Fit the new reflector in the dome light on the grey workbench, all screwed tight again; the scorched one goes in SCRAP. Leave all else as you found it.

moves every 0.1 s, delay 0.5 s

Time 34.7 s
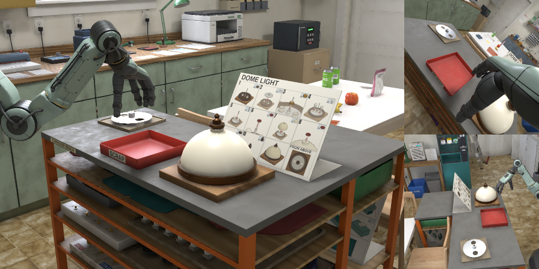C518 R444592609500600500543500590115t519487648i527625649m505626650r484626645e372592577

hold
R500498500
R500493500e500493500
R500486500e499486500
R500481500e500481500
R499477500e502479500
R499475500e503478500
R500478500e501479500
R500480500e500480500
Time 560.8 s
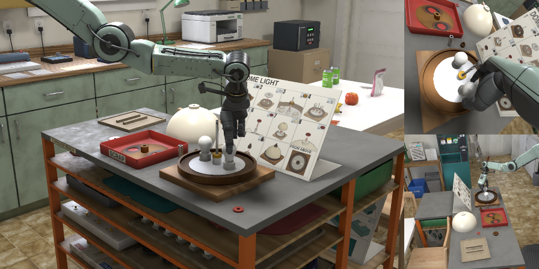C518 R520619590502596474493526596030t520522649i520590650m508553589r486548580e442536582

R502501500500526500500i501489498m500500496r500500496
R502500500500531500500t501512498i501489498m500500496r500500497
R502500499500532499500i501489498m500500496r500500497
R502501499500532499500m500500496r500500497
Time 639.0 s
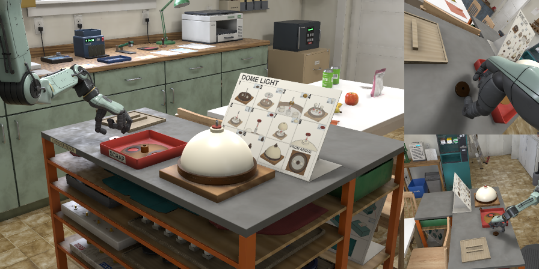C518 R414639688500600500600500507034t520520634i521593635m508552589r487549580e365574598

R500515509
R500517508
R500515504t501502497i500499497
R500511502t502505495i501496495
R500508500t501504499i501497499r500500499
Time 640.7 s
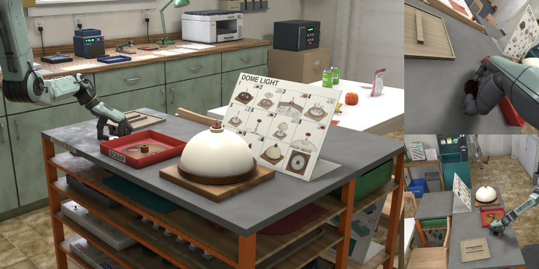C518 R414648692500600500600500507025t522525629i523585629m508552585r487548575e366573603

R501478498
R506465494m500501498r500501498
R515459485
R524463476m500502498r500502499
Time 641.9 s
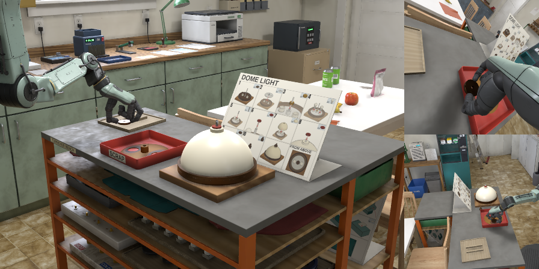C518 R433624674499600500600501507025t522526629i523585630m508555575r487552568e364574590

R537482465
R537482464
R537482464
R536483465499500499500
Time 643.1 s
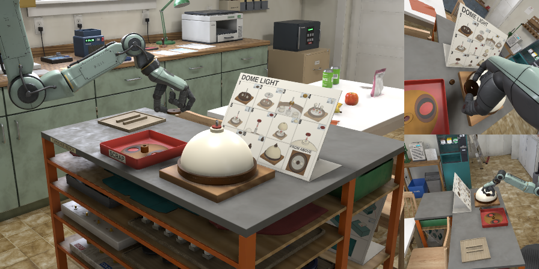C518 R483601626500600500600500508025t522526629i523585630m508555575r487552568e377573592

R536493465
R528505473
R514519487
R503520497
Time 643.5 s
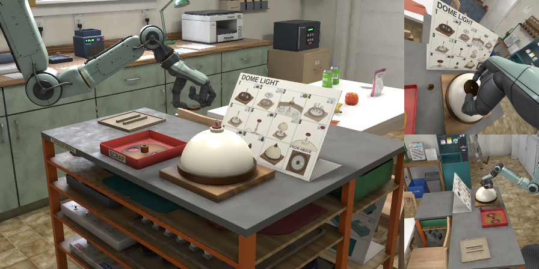C518 R497594612500600500600500508025t522526629i523585630m508555575r487552568e392570592

R499510500500499499500
hold
R499501501
hold
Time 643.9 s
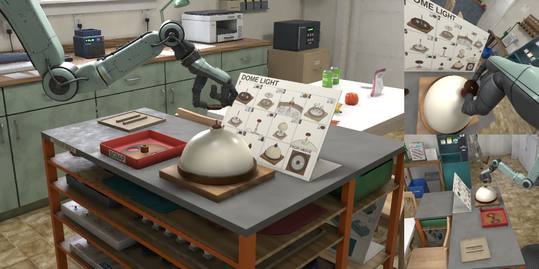C518 R511594599499600500600501508025t522526629i523586630m508555575r487552568e401567589

hold
hold
hold
R500501500
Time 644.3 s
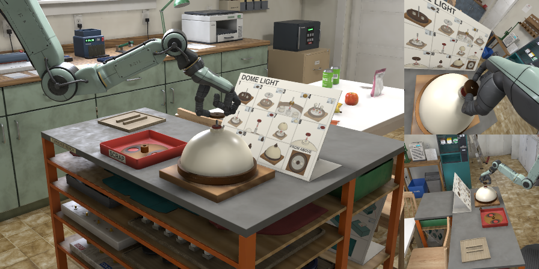C518 R511598599500600500600500509025t522526629i523585630m508555575r487552568e400568589

R500503500
R500505500
R500506500
R500506500
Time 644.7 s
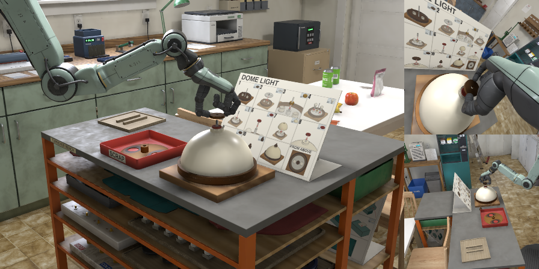C518 R511598599500600500600500509025t522526629i523585630m508555575r487552568e400568589

R500505500
R500505500
R500505500
R499505500
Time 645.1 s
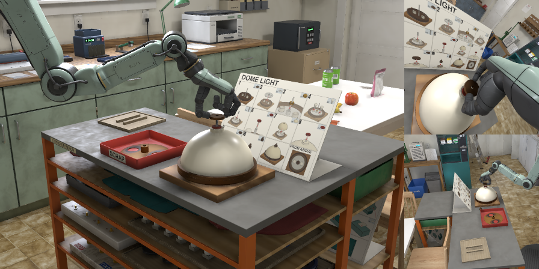C518 R511600599500600500600500509025t522526629i523585630m508555575r487552568e399568589

R499505500
R500506500
R500506500
R500504500
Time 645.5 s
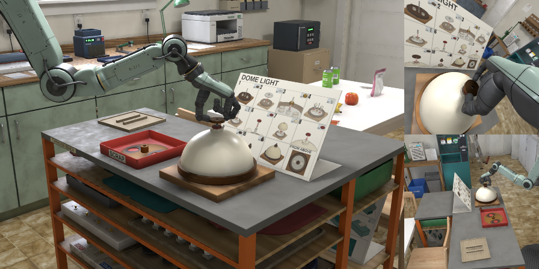C518 R511603599500600500600500509025t522526629i523585630m508555575r487552568e399568589

hold
hold
R500500500t500506499i500495499
R500498500t500499500i500499500
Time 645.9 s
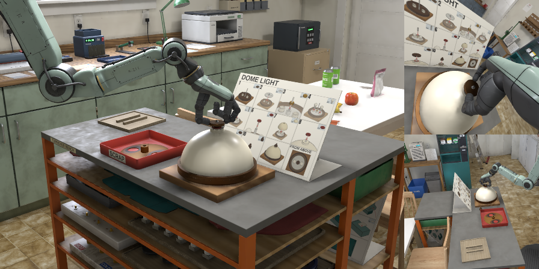C518 R511605599500600500600500509025t522526629i523585630m508555575r487552568e398568589

Ri500501500
hold
Rt500499500i500501500
Rt500498500i500501500
Rt498494504i499505504m500500501r500500501
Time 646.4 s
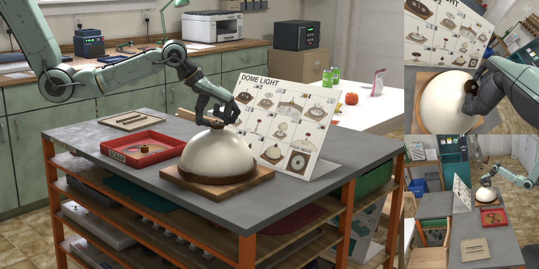C518 R511605599500600500600500509026t522525629i523586630m508555575r487552568e398568589

Rt498495504i498506505m500499506r500498505
Rt498497504m500497509r500497508
Rm500498509r500497508
Rm500499508r500499506
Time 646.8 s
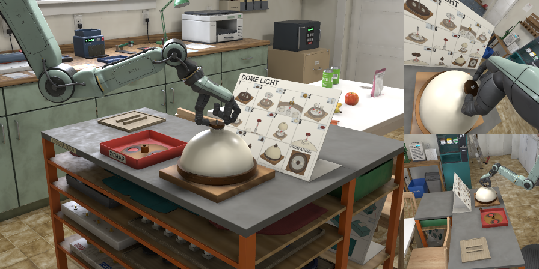C518 R511605599500600500600500509028t522524629i523587630m508555575r487552568e398568589

Rr500500504
Rt501500500m500501504
Rr500500502
R500498500
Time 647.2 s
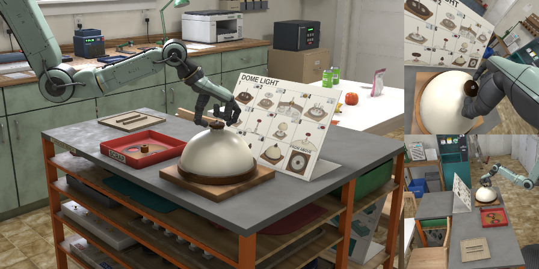C518 R511605599500600500600500509035t520519634i521593635m508552582r487549574e398568589

R500486500
R500475500
R500472500
R500476500
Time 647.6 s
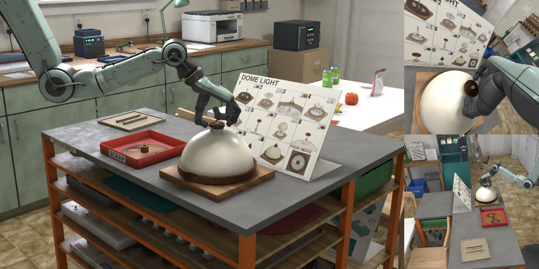C518 R511605599500600500600500509035t521519634i521593635m508553589r487549579e398568589

R500486500
R500496500
hold
hold
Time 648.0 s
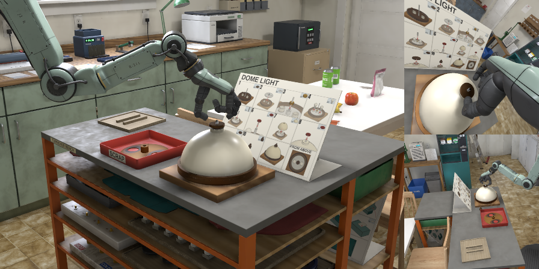C518 R511595599501600500600499508035t521519634i521593635m508553590r487549580e400567589

Rt500500501i500501502
Rt501494507i499508509
Rt503483513i498520514
Rt500474513i499527511
Rt497475506i500522504
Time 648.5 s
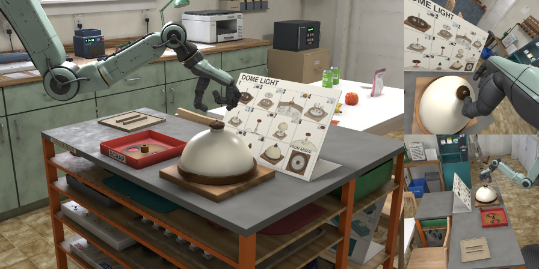C518 R511593599500600500600500509035t521519634i521593635m508553590r487549580e401567589

Rt500484501
Rt498493499
hold
hold
hold
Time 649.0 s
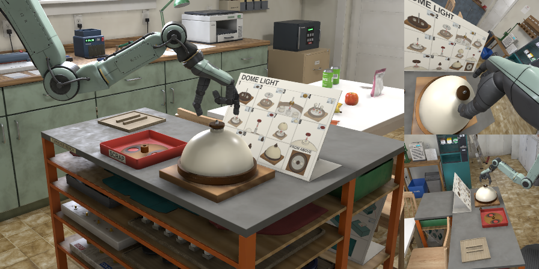C518 R511593599500600500600500509074t521494649i519622649m508553590r487549580e401567589

hold
R498494506500497500500t500501500i500494502
R496492513500493500500t500504501i500490502
R493504522500488500500t500507501i500487501
R490518529500484500500t500509501i500488500
R489525531500483500500t500511500i500490499
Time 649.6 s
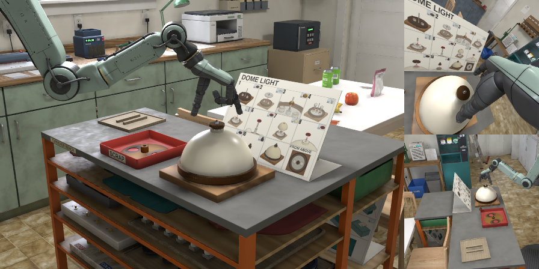C518 R511593599500600500600500509083t520487648i520625648m508553590r487549580e401567589

R490526532500482500500t500511500i500491500
R490525532500482500500t500511500i500490500
R489525531500482500500t500511500i500489500
R489525531501482500500t500511500i500489500
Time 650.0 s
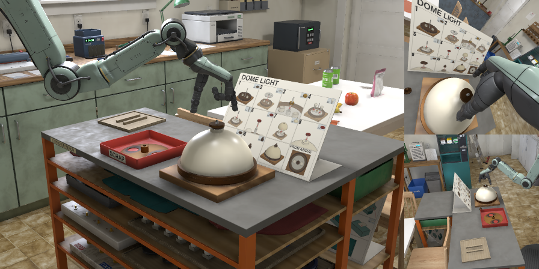C518 R509593606500600500597500522071t520493649i520612650m508553590r487549580e400568590

R489526532501482500500t500510500i500489500
R490526531501482500500t500510500i500490500
R490526530501483500500t500510500i500495500
R492530526501486500500t500510500i500496500
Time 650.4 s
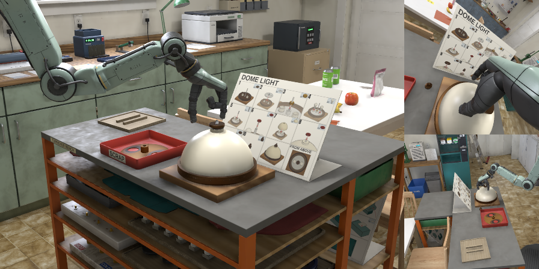C518 R504604620500600499588500548052t520506649i520600650m508553590r487549580e397568592

R494534520501489500500t500501500i500497500
R496532511500494500500t500506499i501489499m500500497r500500497
R498527504500498500500t500501500i500499500m500499500r500499500
R500516500i499500500m500500501
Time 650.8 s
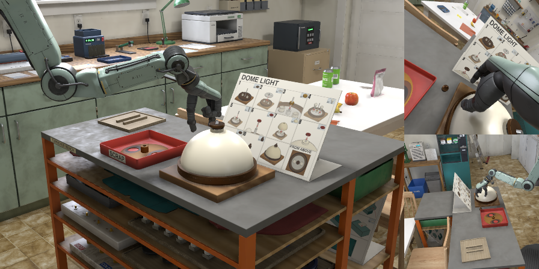C518 R499618636500600499568500573031t520520649i520587650m508553590r487549580e398568594

Rt500501500i499505500r500500502
R500500500
Ri500502500
hold
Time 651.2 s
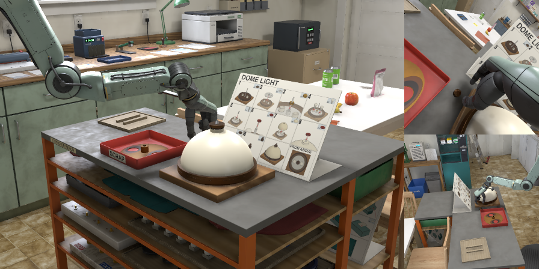C518 R497632642499600499560501580021t520526648i520580650m508553588r487549578e399567596

hold
hold
R496510502
R493520504
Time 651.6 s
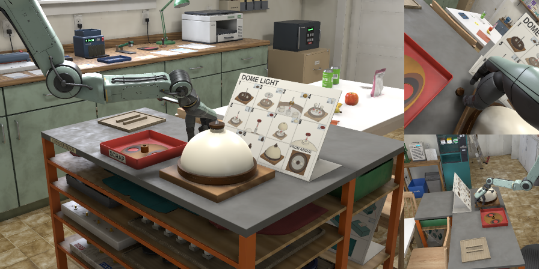C518 R497633642500600500560500580023t520527648i520584650m508553590r487548580e400567596

R493523504
R497519503
R499511501
hold
hold
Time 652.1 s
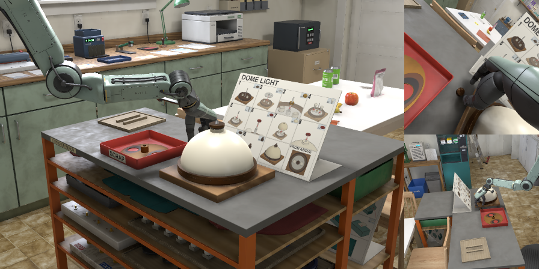C518 R496636643499600500560501580023t520527648i520585650m508553590r487548580e399568596

Rt500501500i500499500
Rt499505500i500496500
Rt500508500i501492500
Rt500510500i501490500
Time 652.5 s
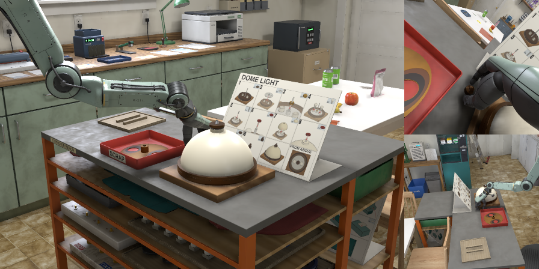C518 R494643644500600500560501580023t520527648i520585650m508553590r487548580e399568596

Rt501500500i500499500
Rt500504499i500496499m500500498r500500498
Rt500508498i501492498m500499496r500500496
Rt501513497i502488497
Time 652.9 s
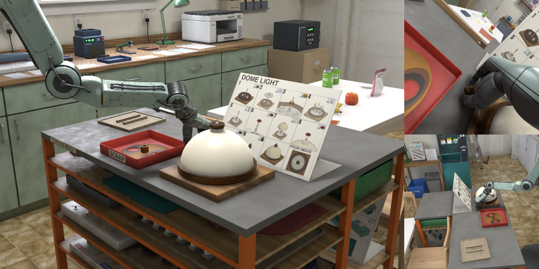C518 R494643644500600500560500580019t519530648i520583650m508553590r487548580e399568596

Rm500500496r500500496
Rt501512497i501489497m500500496r500500497
Ri501489497m500500496r500500497
Rm500500496r500500497
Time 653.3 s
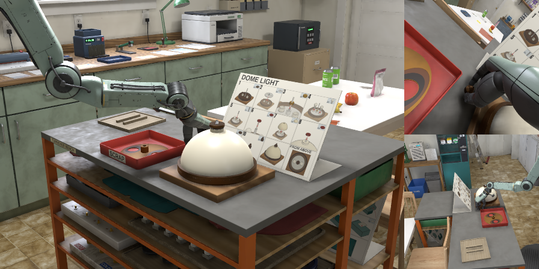C518 R494643644500600500560500580012t520534648i521577650m508553589r487549579e399568596

Rm500500496r500501497
R500498500
R500486500m500500496r500501497
R500471500
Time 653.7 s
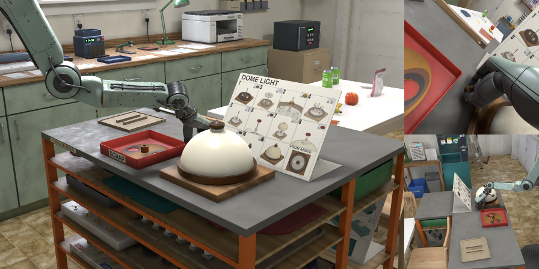C518 R494643644500600500560500580009t520536648i521576650m508553584r487549574e399568596

R500458499m500501497r500501497
R500452498
R502451493
R505452486500499500500t502511497r500501499
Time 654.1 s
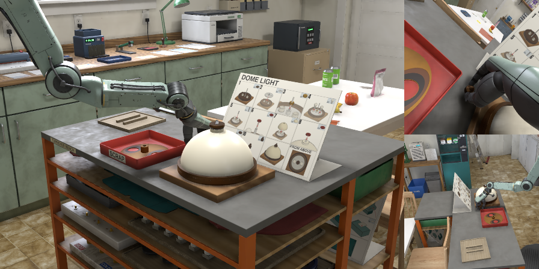C518 R494640644500600500560500580009t519536648i521576650m509553579r487550571e398568596

R508459481500494501500
R509467477500488501500
R511474473500484501500
R512478470500482501500
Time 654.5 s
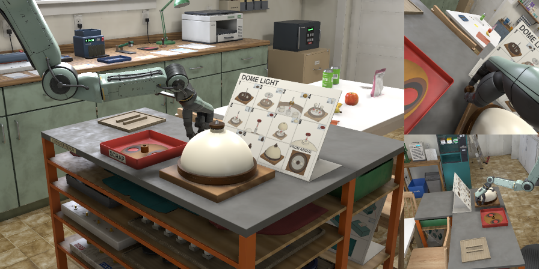C518 R495620642501600500560500580010t519536648i521576650m509554576r487551568e397568595

R513481467500482501500
R514483464500482501500
R515484462499482501500
R515484461499482501500
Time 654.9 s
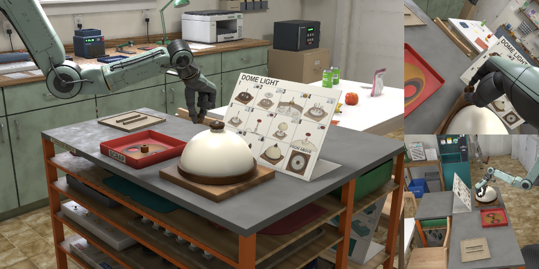C518 R498605633501600500547499588010t520536648i521576650m509554576r487551567e405565593

R515485462500482501500
R514486464500483500500
R511494471500487500500
R507502480499491501500
